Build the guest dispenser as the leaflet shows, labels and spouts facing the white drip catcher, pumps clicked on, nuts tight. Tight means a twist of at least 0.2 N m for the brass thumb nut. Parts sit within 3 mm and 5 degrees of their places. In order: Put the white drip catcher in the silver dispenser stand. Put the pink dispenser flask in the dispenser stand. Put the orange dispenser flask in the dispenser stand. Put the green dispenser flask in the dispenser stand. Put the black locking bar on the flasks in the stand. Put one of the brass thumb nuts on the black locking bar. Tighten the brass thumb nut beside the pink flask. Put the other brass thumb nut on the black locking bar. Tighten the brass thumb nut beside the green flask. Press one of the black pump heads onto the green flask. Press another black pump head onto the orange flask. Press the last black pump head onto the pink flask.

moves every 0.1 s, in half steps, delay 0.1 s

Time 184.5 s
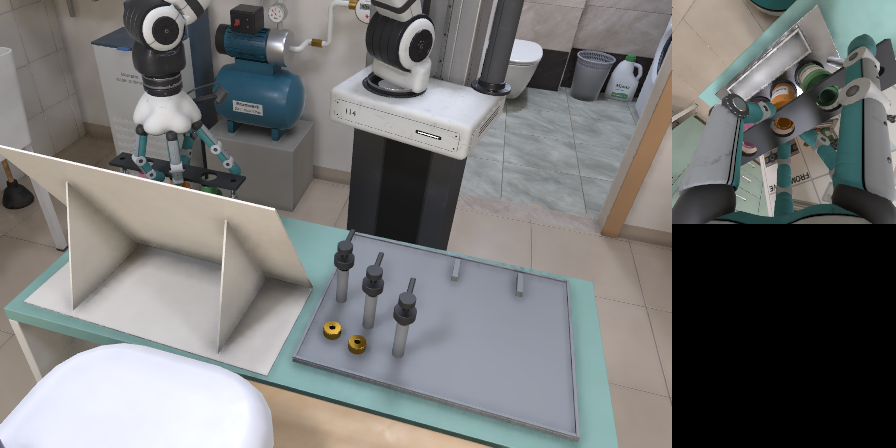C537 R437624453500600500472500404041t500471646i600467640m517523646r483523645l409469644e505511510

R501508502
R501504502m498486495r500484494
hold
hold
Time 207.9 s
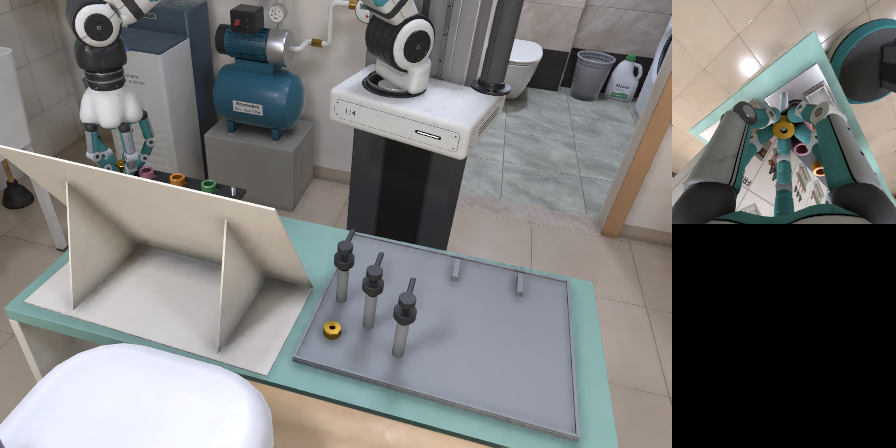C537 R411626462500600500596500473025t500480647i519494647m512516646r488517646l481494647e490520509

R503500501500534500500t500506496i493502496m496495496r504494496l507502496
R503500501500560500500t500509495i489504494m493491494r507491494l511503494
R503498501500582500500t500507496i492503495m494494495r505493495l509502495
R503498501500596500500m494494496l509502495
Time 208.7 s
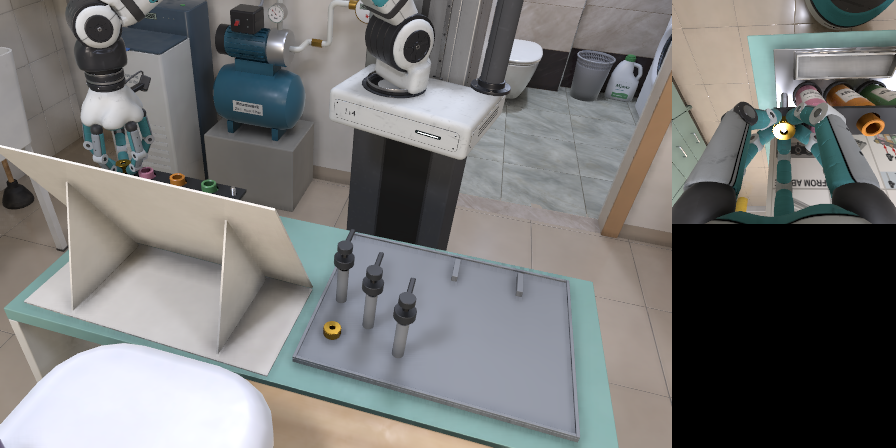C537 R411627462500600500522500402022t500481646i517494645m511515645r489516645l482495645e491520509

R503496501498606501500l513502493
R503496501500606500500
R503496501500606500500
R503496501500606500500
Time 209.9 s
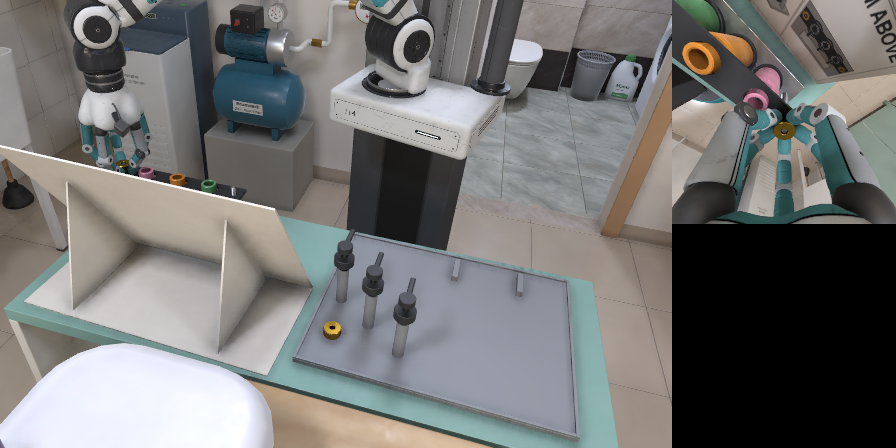C537 R411627461501600501414500552022t500482646i518495645m512515645r489516645l482495645e490520509

R501496502500606500500
R503496501500606500500
R503496501500606500500
R503496501500606500500
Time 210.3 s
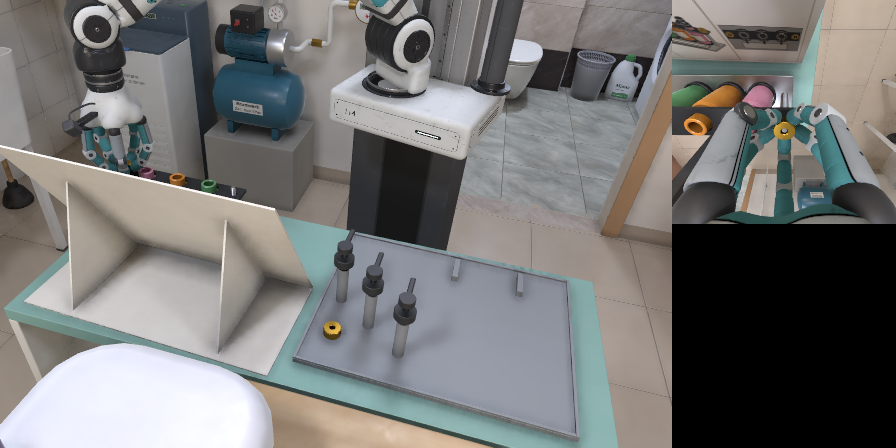C537 R411627461501600500475500597022t500482646i518495645m512515645r489516645l482495645e490520509

R501496502500604500500
R501496502500592500500m491491493r507489493
R503496501500576500500
R503496501500550500500t500507497i491503496m492493495r506491495l510501495
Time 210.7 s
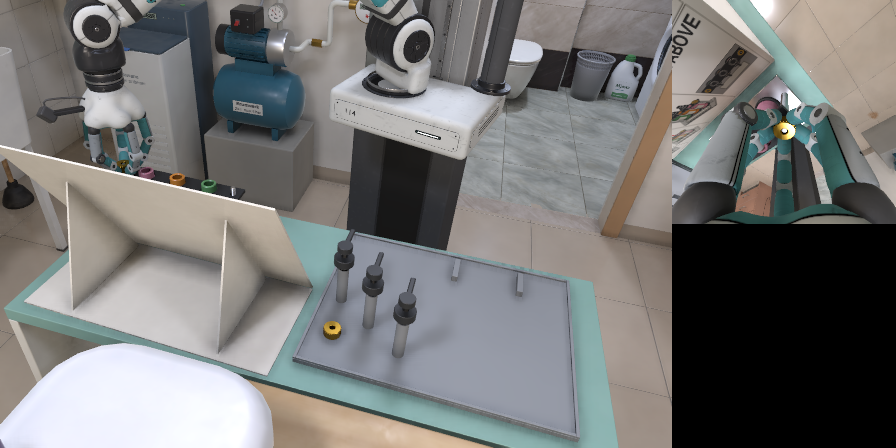C537 R411627461501600500550500587022t500482646i518494645m512515645r489516645l482495645e490520509

R503496501501526502500t500505497i493502497m493495496r505493496l508500496
hold
R503496501500502500500t500506497
hold
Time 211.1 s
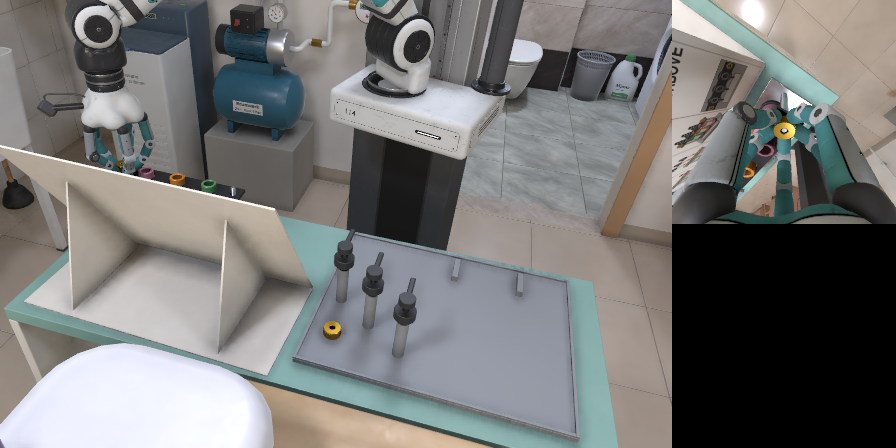C537 R411627461500600500559500580023t500481646i518494646m512516645r489516645l482494645e490520509

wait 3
Rt500505498i494501497m495496497r504495497l506501497
R503494501t500502499i498500499m498499499r501498499l502500499
Rt500499500i501500500m500501500r500501500l499500500
hold
Rt500499500i501500500m500501500r500501500l499500500
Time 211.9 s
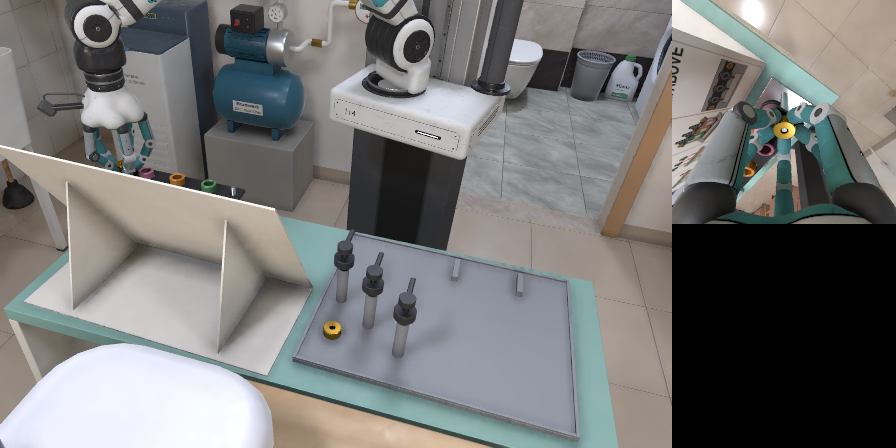C537 R411626461500600500559500580025t500480646i520494646m512517646r488517646l481494646e490520509

Rm500501500r499501500
R501496502t500498500i501499500m501501500l498499500
R501494502500494500500
R501490502500464500500
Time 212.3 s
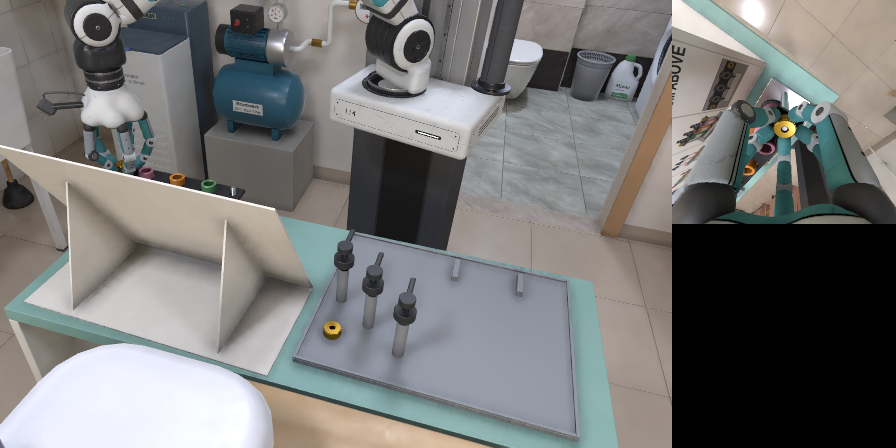C537 R411626461500600500559500581028t500478646i521493646m513518646r488518646l480494646e490520509

R502488504500432500500t500499500i501500500r499501500l498499500
R502490504500410500500t500499500i502500500m500501500
R503496501500400500500t500499500m501501500l498499500
R503498501500396500500t500499500m501501501r499501501l499500501
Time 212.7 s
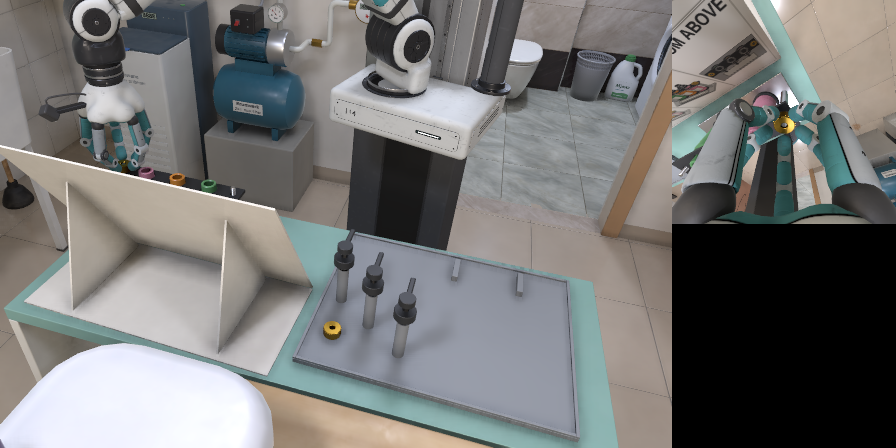C537 R411624462500600500511500599030t500477646i522493646m513519646r487519646l478493646e491520509

R503498501500396500500i501499500l499500501
R501498502500394500500
R501498502500394500500
R501498502500396500500
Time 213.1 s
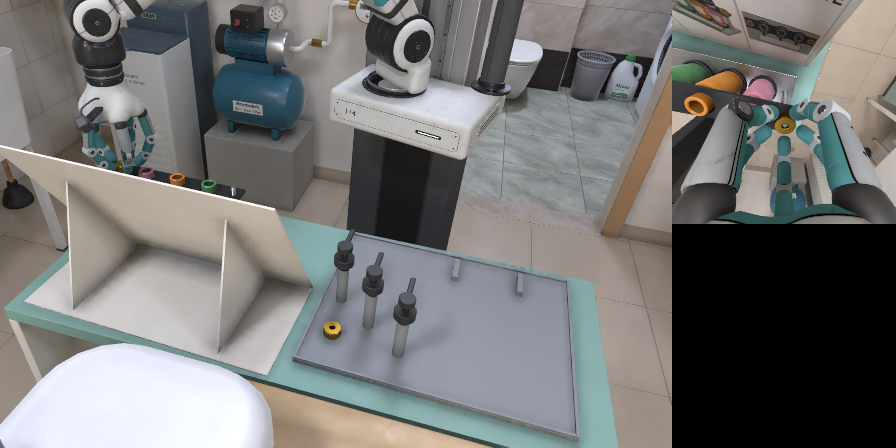C537 R411624461500600501439500579032t500476646i523492646m515520647r486520647l477492647e491520509

R501498502500396500500
R501498502500394500500
R501498502500394500500
R504498503500394500500
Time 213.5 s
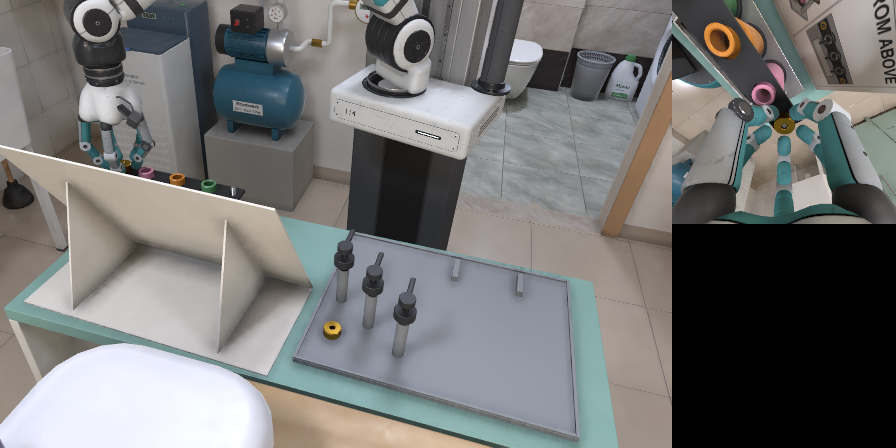C537 R411624461500600501400500504032t500476646i523492646m514520647r486520647l477492647e491519509

R504498503500396500500
R501498502500396500500
R501500502500394500500
R501500502500394500500
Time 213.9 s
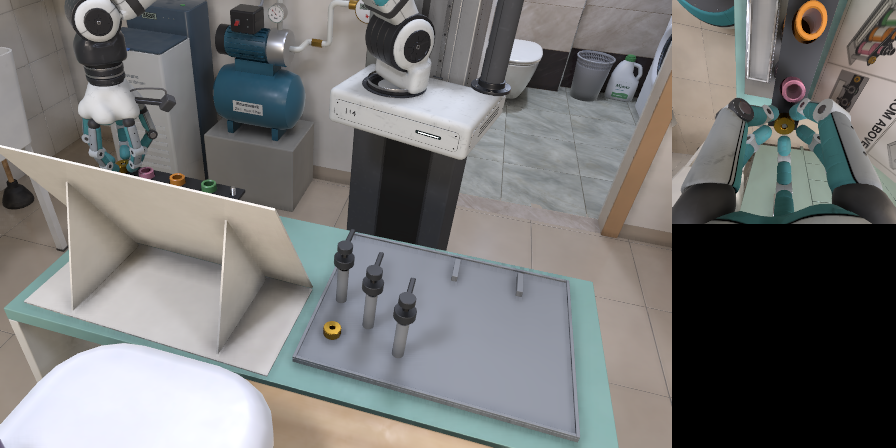C537 R411624462500600500420500441032t500476646i523492646m514520647r486520647l477492647e491519509

R501498502500396500500
R501498502500396500500
R501498502500394500500
R501498502500394500500
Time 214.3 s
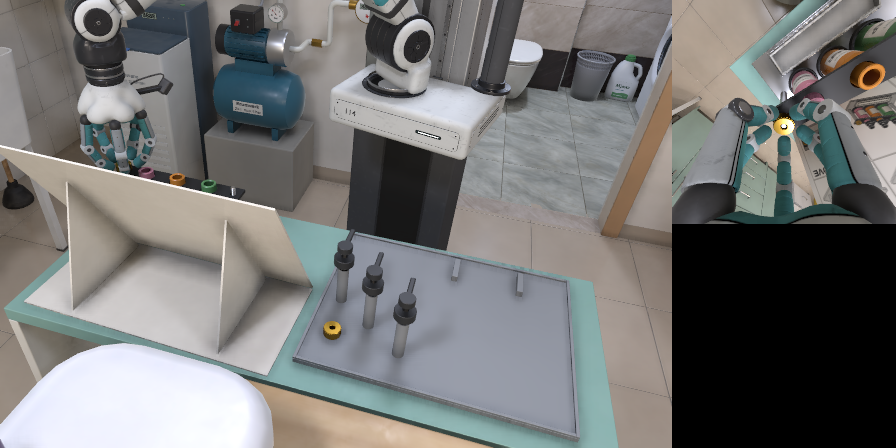C537 R411624462500600500494500400032t500476646i523492646m515520647r486520647l477492647e491519510

R501498502500396500500
R501498502500396500500
R501498502500394500500
R501498502500396500500
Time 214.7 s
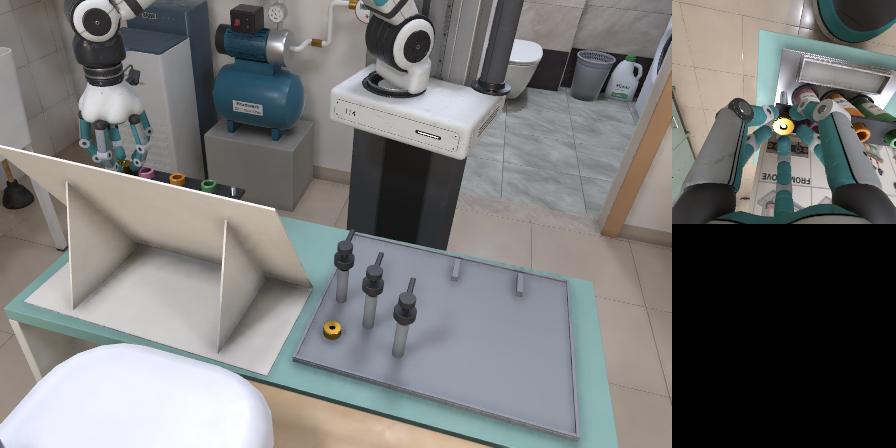C537 R411624462500600500557500418032t500476646i523492646m514520647r486520647l477492647e491519509

R503500501498408501500
R503502501498424501500
R501504502501450502500
R501504502501476502500
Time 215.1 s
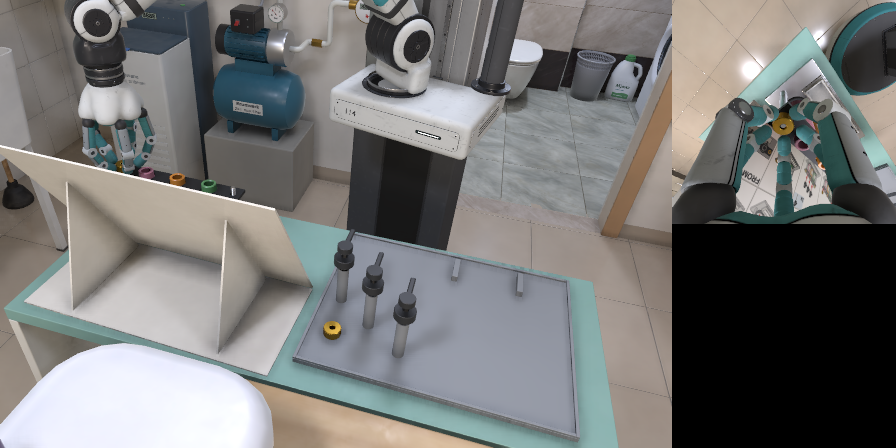C537 R411625462500600499594499467032t500476646i523492646m514520647r486520647l477492647e491519510

R500502500500492500500
R503498501
hold
hold
R501498502
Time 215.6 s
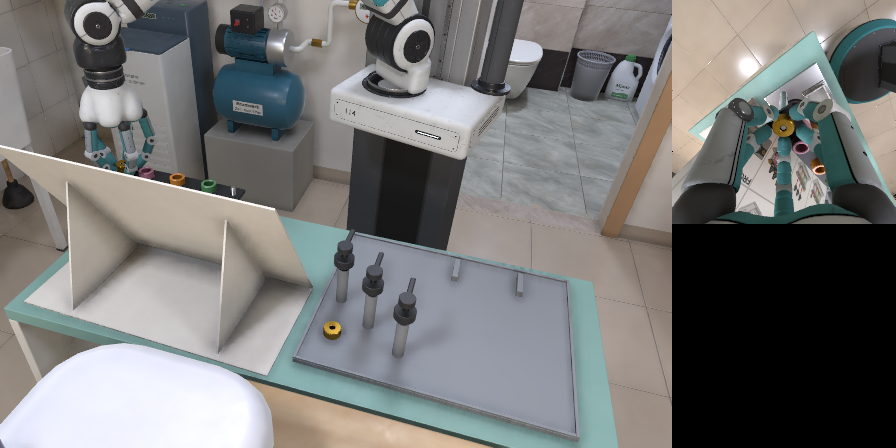C537 R411625462500600500596500473032t500476646i523492646m514520647r486520647l477492647e491520509

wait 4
R501500502t500501500i499501500m498498500r501498500l502501500
R501502502t500504500i496502500m496496500r503496500l505502500
R501504502t500504500m496495500r503495500
R503502501500502500500t500504500i496501500l505501500
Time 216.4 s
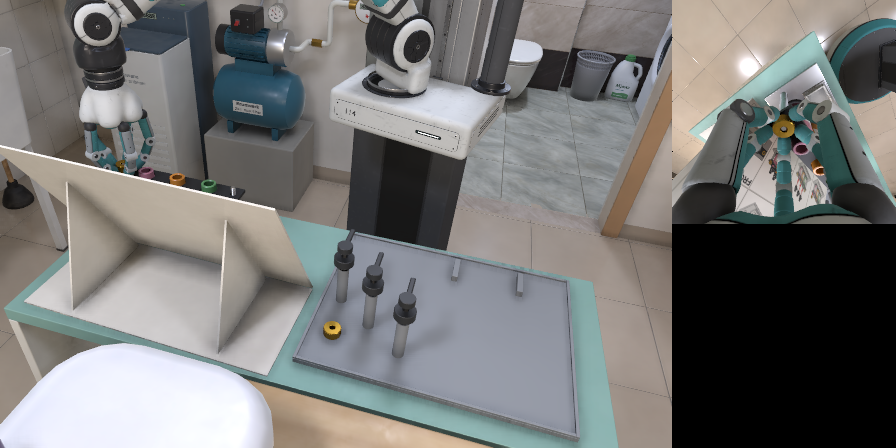C537 R411626462500600500596500473027t500478646i522493646m512517647r488517647l479494647e490520509

R503500501500514500500t500501500i499500500m499498499r501498499l502500499
R501500502500532500500t500504498i494502497m495493496r505494496l507502496
R501500502500560500500t500508495i489504493m491489492r508490492l513504492
R502498504500584500500t500510494i487505492m490488491r508488492l515505492
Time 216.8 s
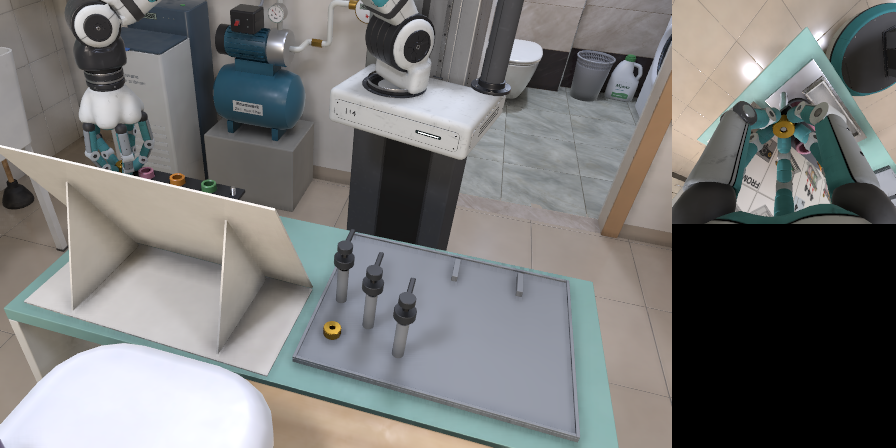C537 R411626461500600500591500458022t500480646i519494646m512515647r490515646l481494646e490520509

R502498504500598500500t500509495l514504492
R502498504500604500500i489505494
R502496504501606502500
R502496504500606500500l514503493
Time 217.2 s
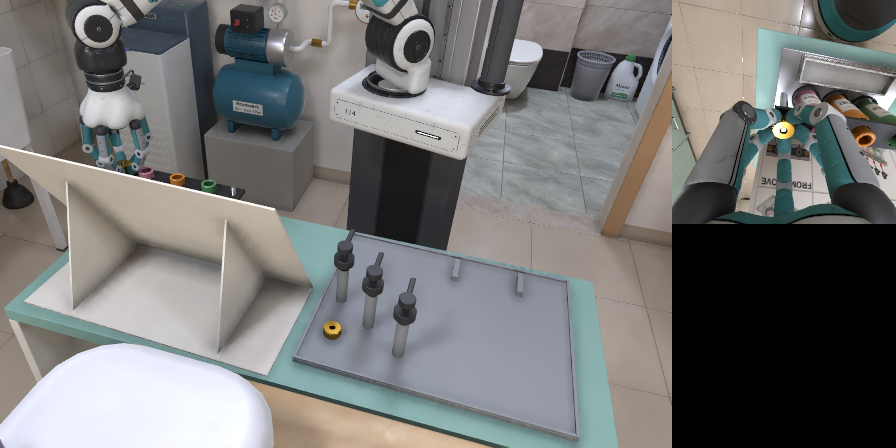C537 R411627461500600500540500408021t500481645i518494645m511515646r490515646l482495646e490520509

R502496504500606500500
R502496504500606500500
R504496503500604500500
R504496503500606500500
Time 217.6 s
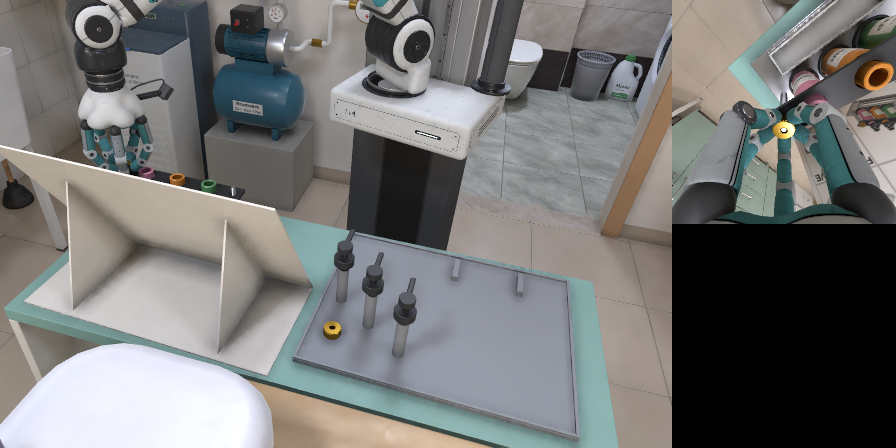C537 R411627461500600500464500407021t500481645i518494645m511515646r490515646l482495646e491520509

R504496503500606500500
R504496503500606500500
R504496503500606500500
R504496503500606500500r506488493l514502492
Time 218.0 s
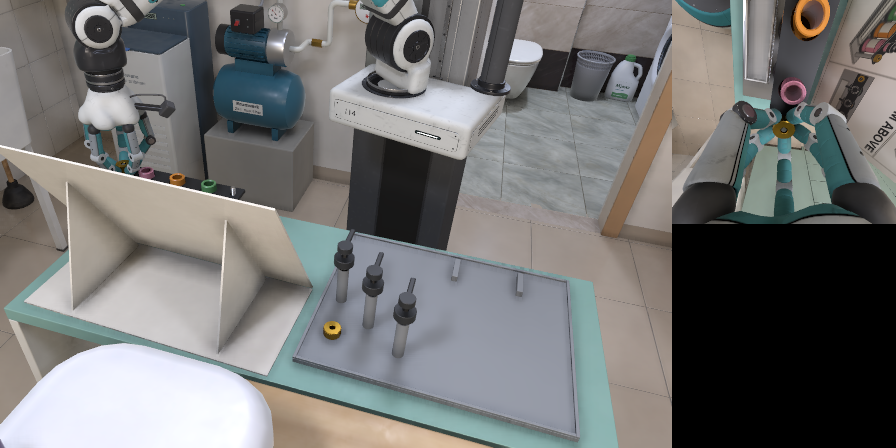C537 R411627461500600501409500458021t500481645i518494645m511515646r490515646l482495646e490520509

R504496503500606500500
R504496503499606498500
R504496503499606498500
R504496500500606500500
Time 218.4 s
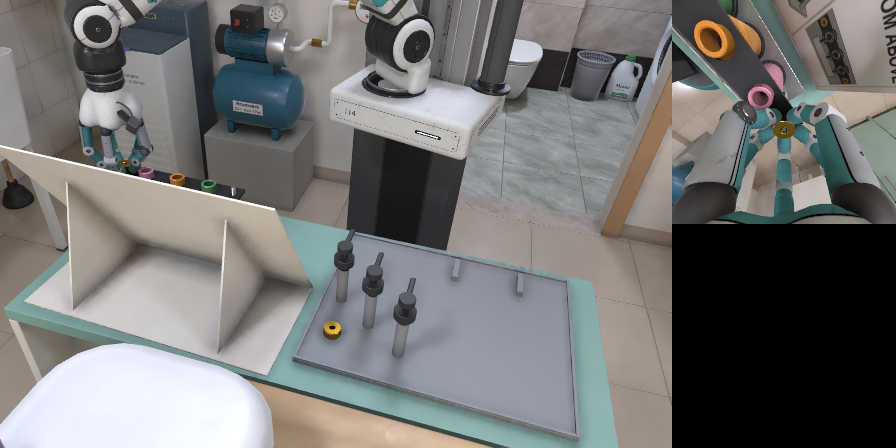C537 R411627462500600500406500534021t500481645i518494645m511515646r490515646l482494646e490520509

R504496500500606500500
R504496500500606500500
R503496501500606500500
R503496501500606500500
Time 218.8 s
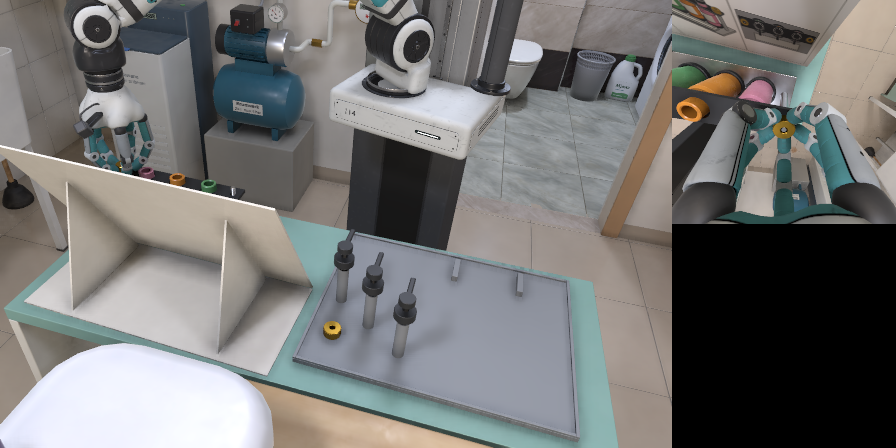C537 R411627462501600500457500590021t500481645i518494645m511515646r490515646l482494646e490520509

R503496501500606500500
R503496501500604500500
R503496501498592501500i489506494m486492493l514502493
R503496501498576501500i489505494m482495492
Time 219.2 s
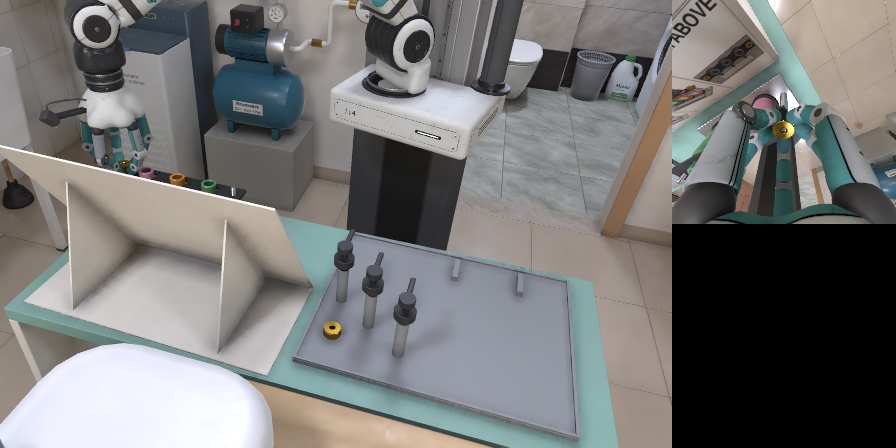C537 R411627462501600500531500595022t500481645i518494645m517510646r489515646l482494646e490520509

R503496501500550500500i490504494m479498492
R503496501500526500500i489503494m483497493r508489493
hold
hold
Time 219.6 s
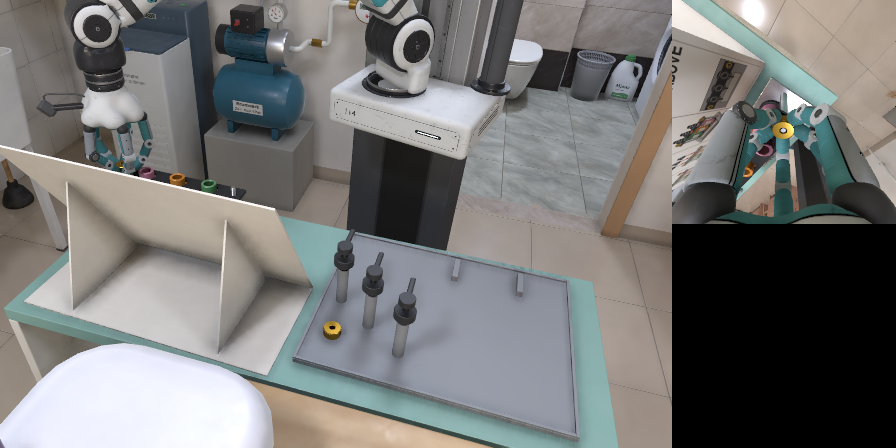C537 R411627462500600500559500581021t500481645i518496645m513512645r488514646l482493646e490520509

R504496500500500500500i490501494m484497493r509490493l515503492
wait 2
Rt500505498i495501498m494497497r505495497l508502497
R504494500t500499500i500500501m500499500r500499500l501500500
Ri501500500m501500500r500501500l499500500
Rr500501500
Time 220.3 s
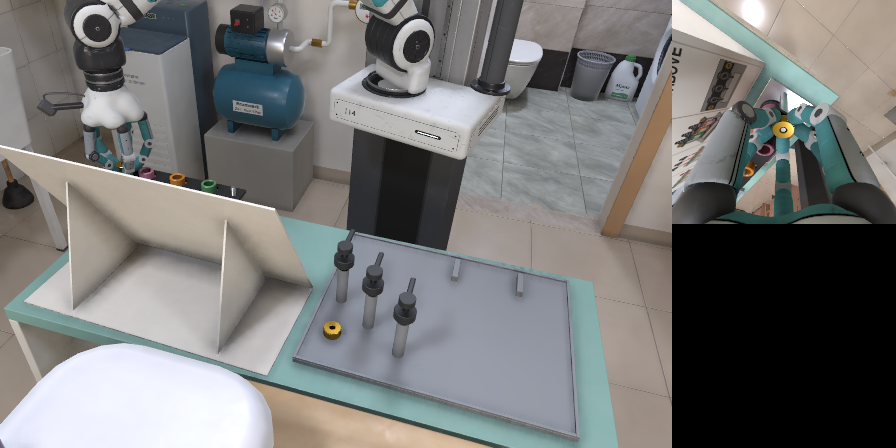C537 R411626462500600500560500580024t500479646i519495646m514513646r487515647l481493647e490520509

Rt500500499i500500499m499501499r499501499l499500499
Rt500499499i500500499m500501499
R501496502t500498500i501500499m500501499r499501500l498499500
R501492502500494500500
R501488502500466500500t500500501
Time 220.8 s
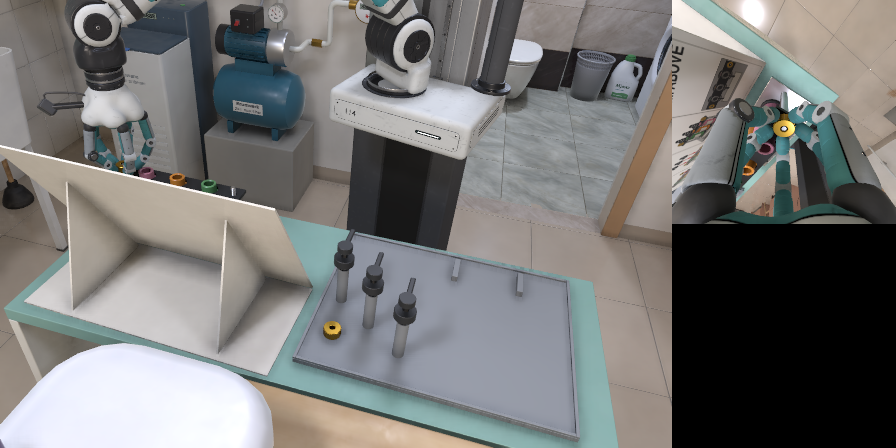C537 R411626462500600500559500581027t500478645i521495645m515515645r486516646l479492646e490520509

R503486501500432500500t500501500
R503490501500410500500i500499501m500502501r499502500l499500500
R501496502500400500500t500499500i501499501m500504501r499503500
R501500502500396500500i501498501m500504501l499500500
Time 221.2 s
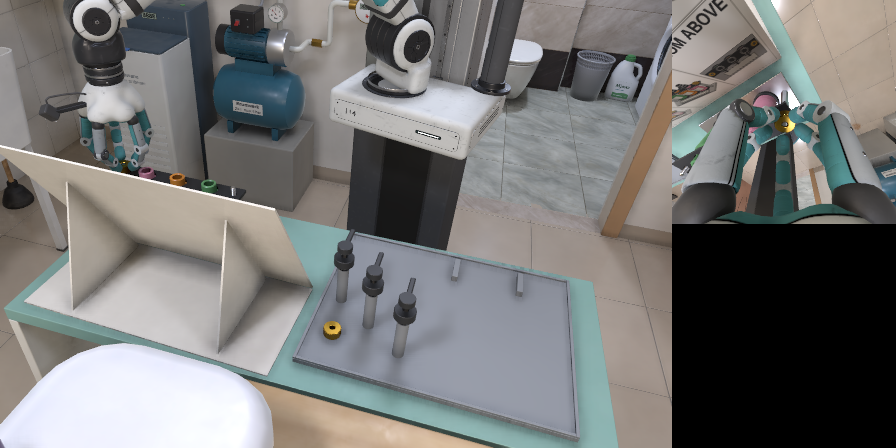C537 R411624462500600500502500600029t500478646i521494646m514516646r486518646l478492646e491519509

R501500502500394500500t500498501i501499501
R503498501500394500500i501499501
R503498501500394500500m500501500
R501498502500396500500i501500500
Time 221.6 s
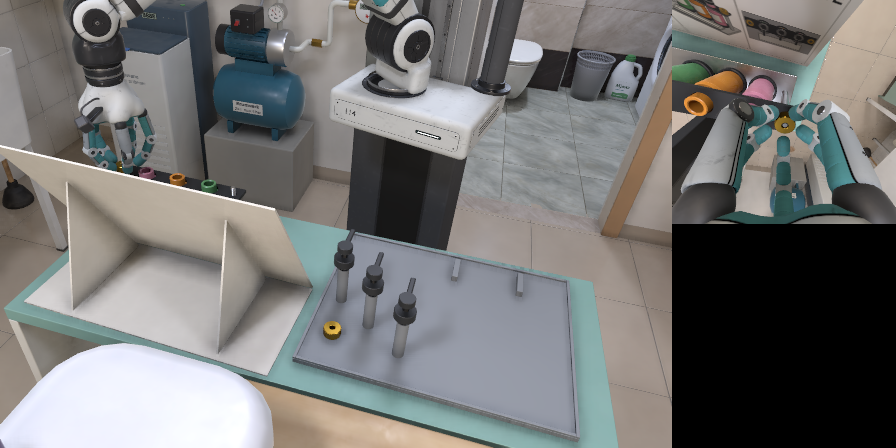C537 R411624461500600501439500579032t500476647i522493646m515519646r485519646l478492646e491520509

R501498502500396500500l499500500
R501498502500394500500
R501498502500394500500
R501498502500396500500
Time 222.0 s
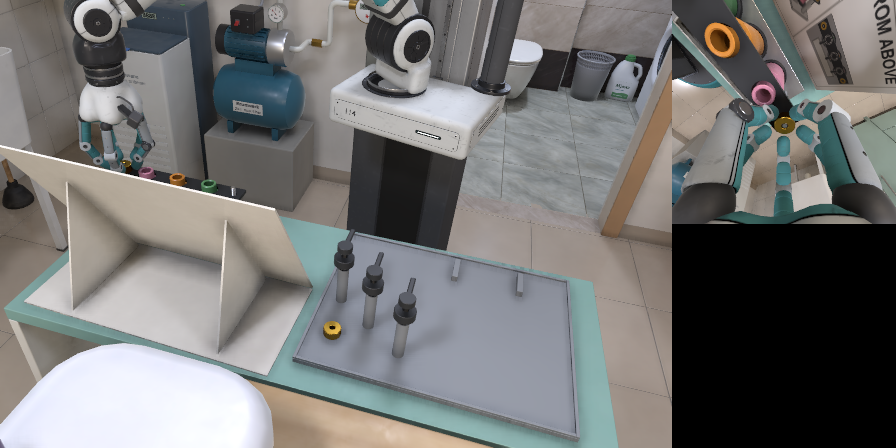C537 R411624461500600501401500513032t500476647i523493646m514519646r485519646l477492646e491519509

R501498502500396500500
R502498504500394500500
R502498504500394500500
R501498502500396500500
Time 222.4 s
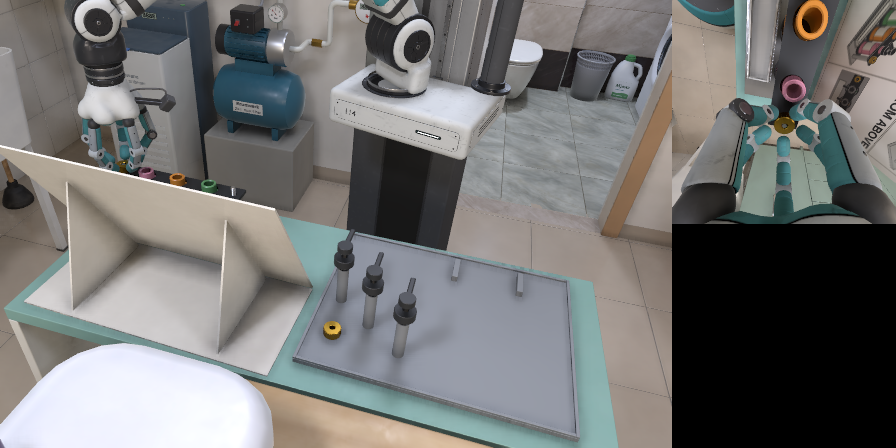C537 R411624462500600500420500440032t500476647i523493646m514519646r485519646l477492646e491519509

R503498501500396500500
R503498501500394500500
R501498502500394500500
R501498502500394500500
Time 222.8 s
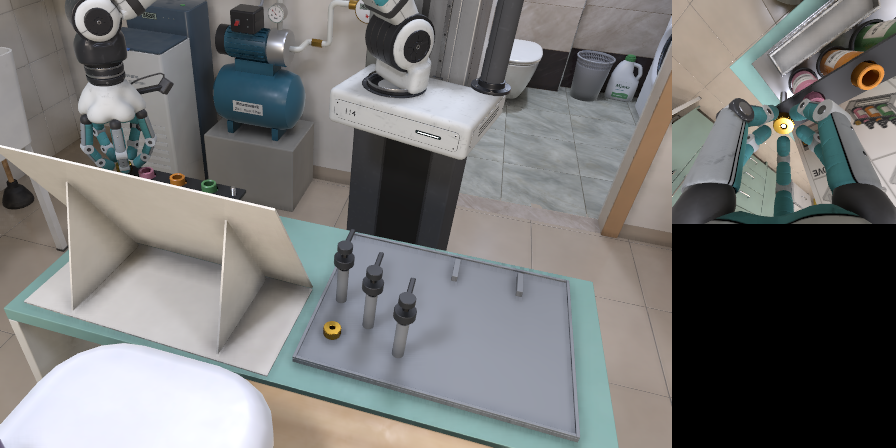C537 R411624462500600500484500401032t500476647i523493646m514519646r485519646l477492646e491519510

R501498502500396500500
R501498502501396502500
R501498502501394502500
R503498501500396500500
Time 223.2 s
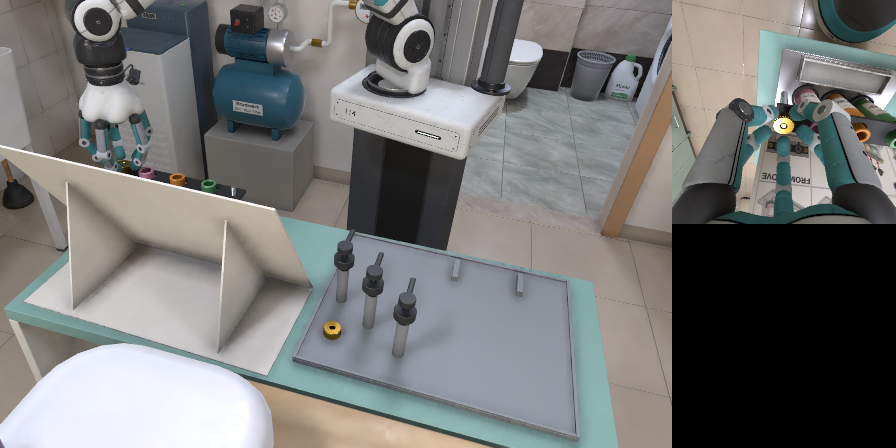C537 R411624462499600500557500418032t500476647i523493646m514519646r485519646l477492646e491519510

R503502501500408500500
R501504502500424500500
R501504502500450500500
R501502502500476500500
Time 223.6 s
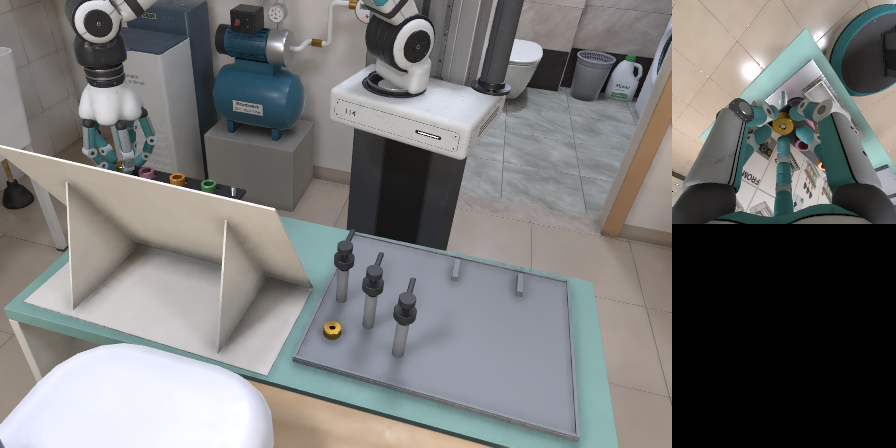C537 R411625462500600500595500470032t500476647i523493646m514519646r485519646l477492646e491520509

R501502502500492500500
hold
hold
hold
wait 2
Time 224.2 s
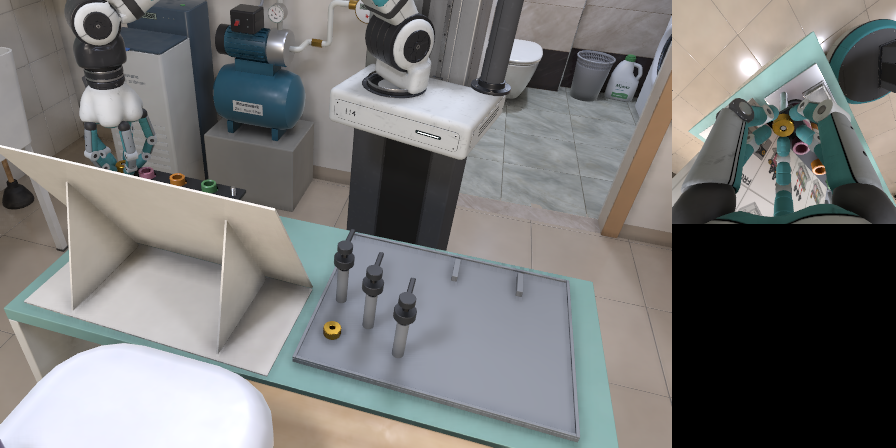C537 R411626462500600500596500473032t500476647i523493646m514519646r485519646l477492646e491520509

R502500499t500502500i499500500m499499500r501500500l501501500
Rt500505500i496501500m497497500r503497500l504502500
R502502499t500505500
R501500502498502501500t500504500i495501500m497496500l504501500
R501500502498516501500t500501499i499500500m500499500r501500500l501500500
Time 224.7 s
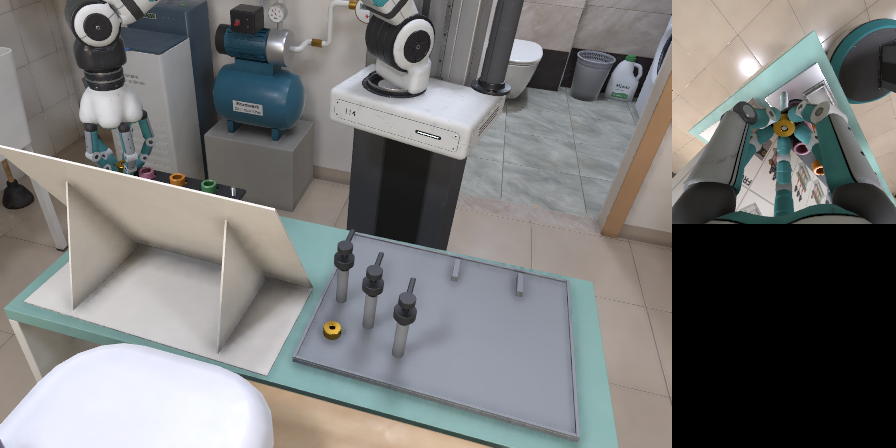C537 R411626461500600500596500473025t500480647i520494647m512517646r488517646l480494646e490520509

R503500501500534500500t500506497i493502496m496494496r504495497l506502497
R503500501500560500500t500511494i486505492m491488492r508489493l513504493
R503498501500582500500t500511494i486506492m491489492r508488492l514504492
R503498501500596500500t500512494i484506491m490488492r508487492l514505492
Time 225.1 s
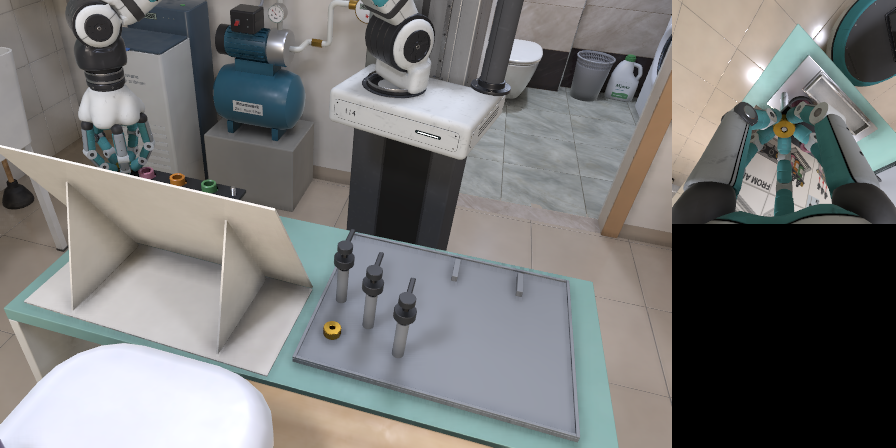C537 R411626461500600500583500444022t500481646i518494646m511515645r489515645l482494645e491520509

R503498501500602500500t500514492i482507489m489485489r510485490l517506489
R503496501500604500500t500515492i481507488m488484488r510484489l518506489
R503496501500606500500
R503496501500606500500
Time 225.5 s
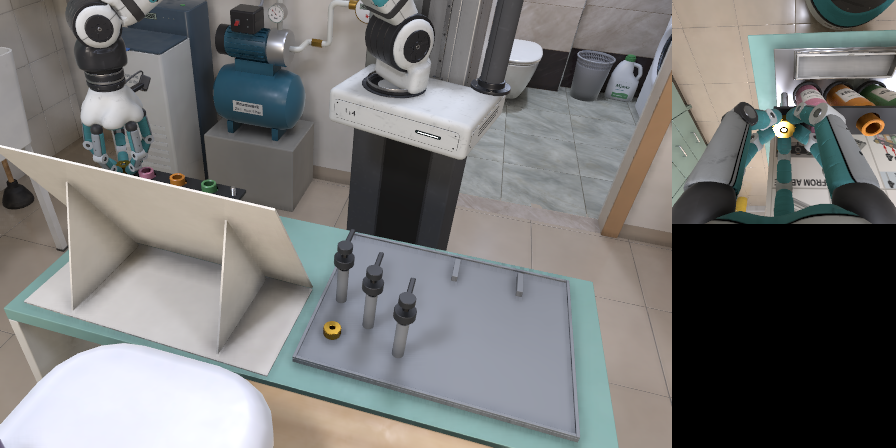C537 R411626462499600500522500403021t500482646i518494645m511515645r489515645l483494645e491520509

R503496501500606500500
R503496501500604500500
R503496501498604501500
R503496501498606501500
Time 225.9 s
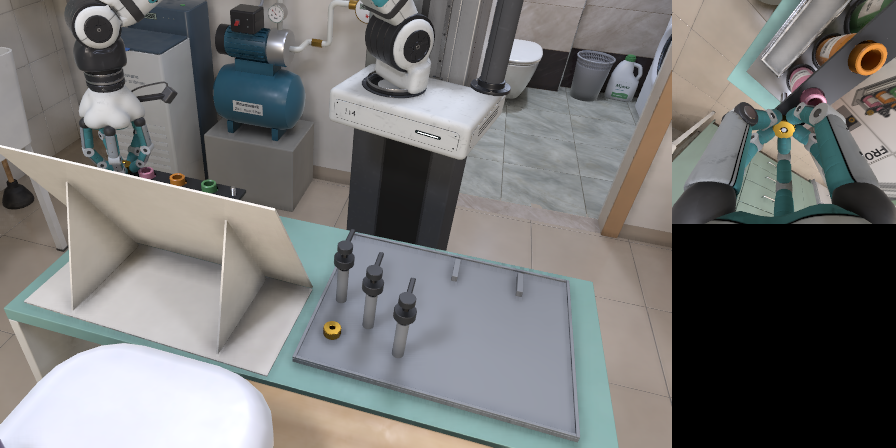C537 R411627461500600501440500420021t500482646i518494645m510515645r489515645l482494645e491520509

R503496501500606500500
R503496501500606500500
R503496501500604500500
R503496501498604501500
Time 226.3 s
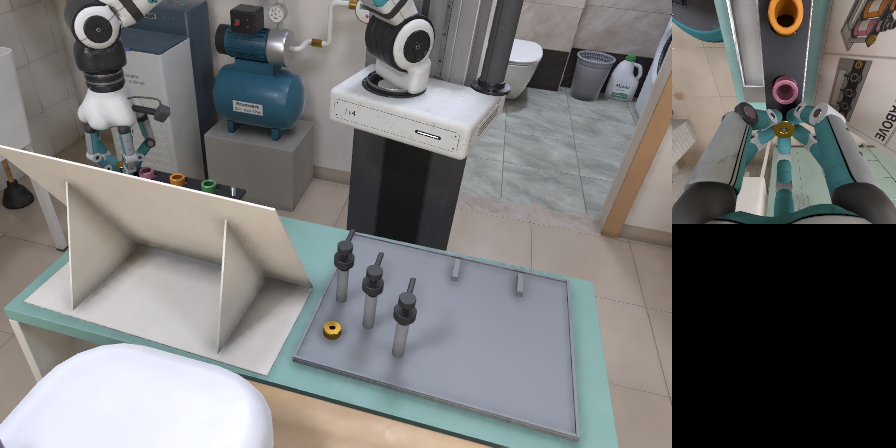C537 R411627461500600501403500476021t500482646i518494645m510515645r489515645l482494645e490520509

R503496501498606501500
R503496501500606500500
R503496501500606500500
R503496501500604500500
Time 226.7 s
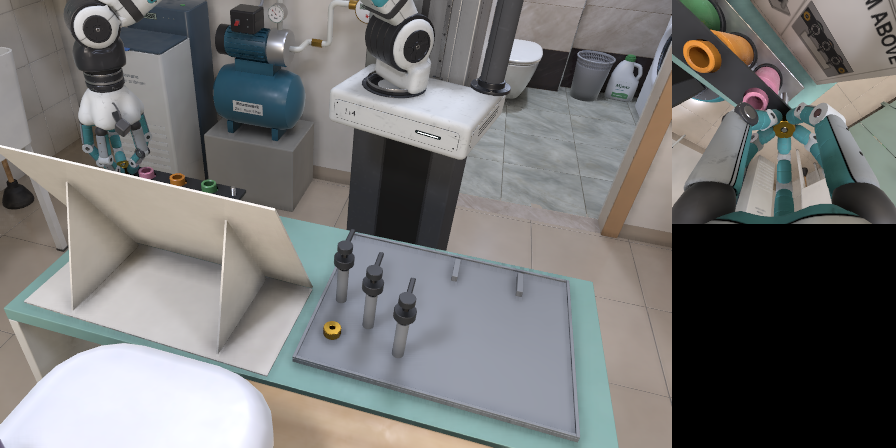C537 R411627461501600501414500550021t500482646i518494645m510515645r489515645l483494645e490520509

R503496501498600501500
R503496501500592500500
R503496501500584500500
R503496501500580500500
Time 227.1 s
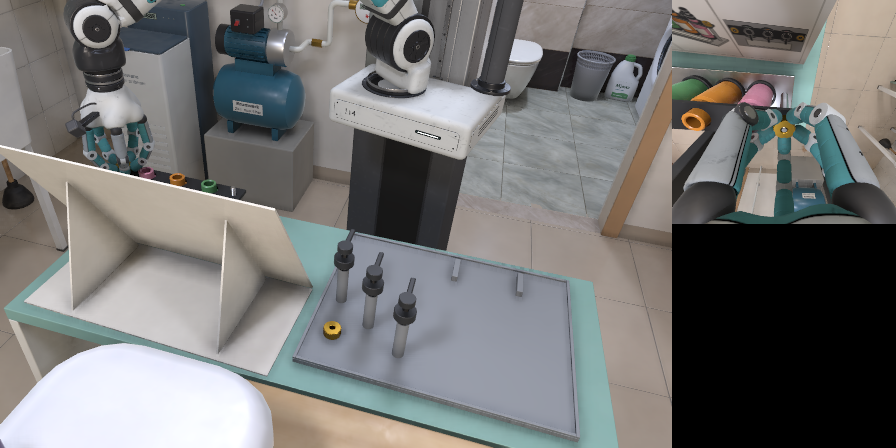C537 R411627461501600500467500594021t500482646i518494645m511515645r489515645l483494645e490520509

R503494501500574500500
R503496501500570500500
R503496501500564500500
R503494501500560500500
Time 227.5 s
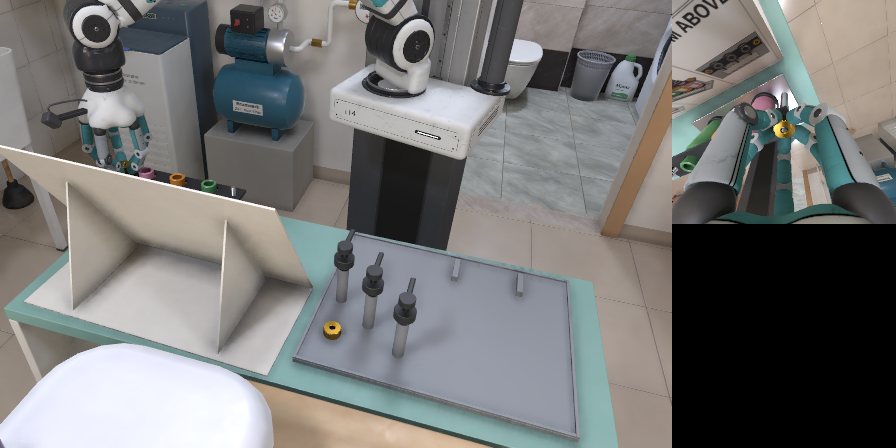C537 R411627461501600500525500597021t500482646i518494645m511515645r489515645l483494645e490520509

R503496501500552500500i482507489m490483489
R503496501501544502500
R503494501501536502500
R503496501500526500500t500512494i485506491m491486491r508486491l514506492
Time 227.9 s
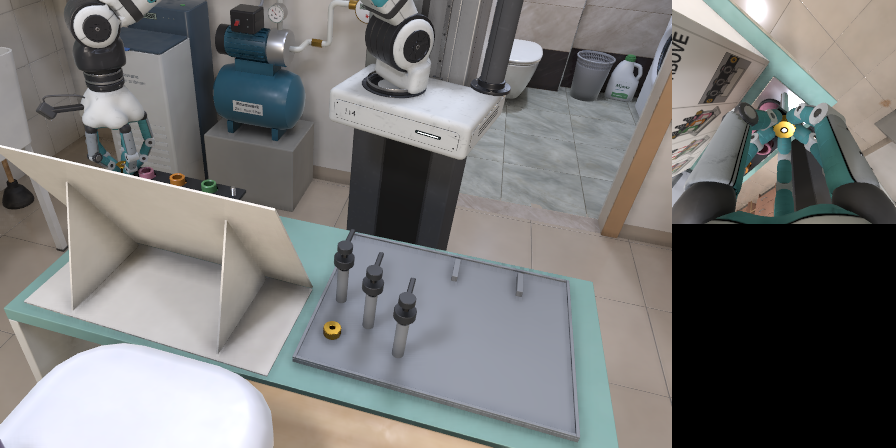C537 R411627461500600500554500584021t500482646i518494645m511515645r490515645l483494645e490520509

R503496501500516500500t500510494i487506492m492488492r507488492l512505493
Rt500510495i488506493m492489493r506488494l511504494
R503496501500502500500
Rt500510495
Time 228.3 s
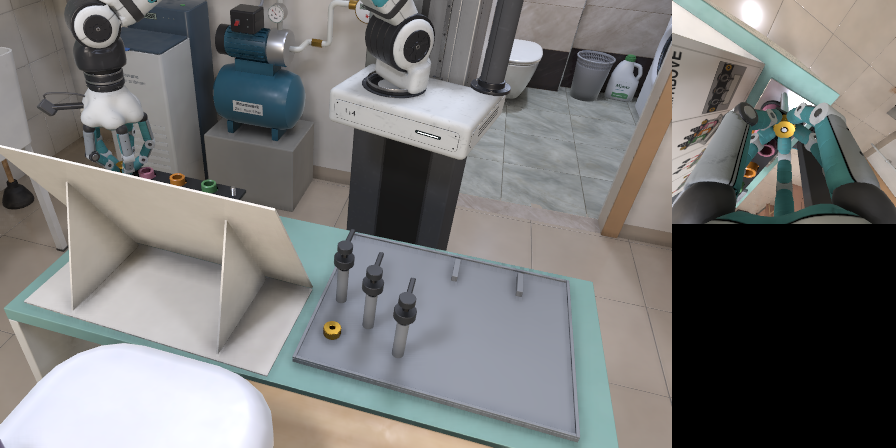C537 R411627461500600500562500578021t500482646i518494646m511515646r490516645l482495645e490520509

Rt500511494i486506492m491487492r507487492l512504493
Rt500510495i487505493m492488493r506488493l511504494
hold
Rm492488492
hold
R503496501500510500500
R503496501500524500500
R503496501500526500500
